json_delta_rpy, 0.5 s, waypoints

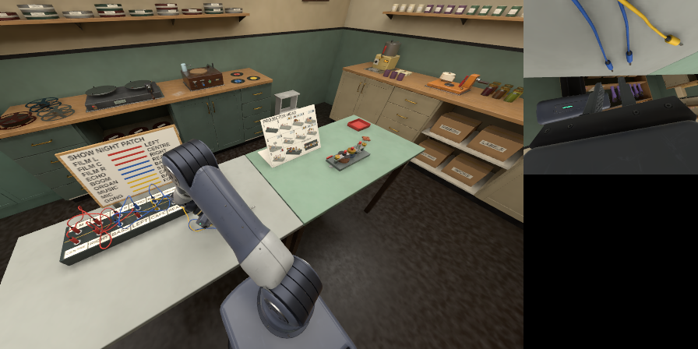R 405 41 75, -57 -51 -64, 67 -75 0, 29. Base. Head -31 45. Camera 11 112 762, 60 -37 -71, -52 -85 0

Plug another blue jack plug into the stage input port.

{"arm": {"position": {"x": -35.9, "y": -32.9, "z": -37.1}, "rotation": {"roll": -0.1, "pitch": 0.1, "yaw": 0.5}}, "base": {"forward": 0.0, "left": 0.1, "turn_left": 0.0}}
